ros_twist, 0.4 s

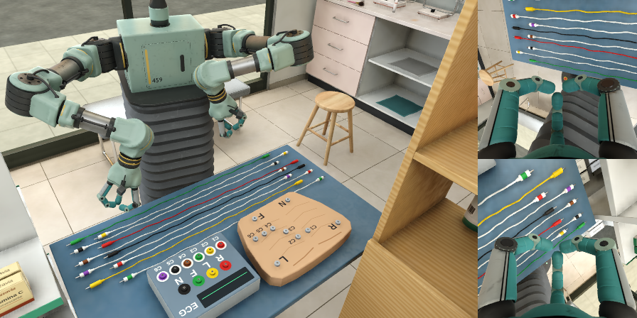R 487 -262 155, 10 -37 -92, -72 -66 19, 11, tips 0 -16 130, 10 6 129, -10 6 129. L 331 156 236, -4 36 -93, 75 -60 -26, 12, tips 0 17 131, 11 -6 130, -11 -7 130. Base. Camera 1313 -241 929, -73 32 -61, 37 93 4

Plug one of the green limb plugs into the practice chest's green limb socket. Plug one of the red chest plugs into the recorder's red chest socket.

right_twist: {linear: {x: 0.052, y: 0.004, z: -0.066}, angular: {x: -0.14, y: -0.03, z: -0.01}}
right_gripper: {position: 0.020}
right_thumb: {thumb_x: 0.000, thumb_y: 0.000, thumb_z: 0.000}
right_index: {index_x: 0.000, index_y: 0.000, index_z: 0.000}
right_middle: {middle_x: 0.000, middle_y: 0.000, middle_z: 0.000}
left_twist: {linear: {x: -0.050, y: 0.091, z: -0.096}, angular: {x: 0.18, y: -0.06, z: 0.41}}
left_gripper: {position: 0.019}
left_thumb: {thumb_x: 0.000, thumb_y: 0.013, thumb_z: 0.011}
left_index: {index_x: 0.026, index_y: -0.014, index_z: 0.016}
left_middle: {middle_x: -0.024, middle_y: -0.013, middle_z: 0.015}
cmd_vel: {linear: {x: 0.000, y: 0.000}, angular: {z: 0.000}}
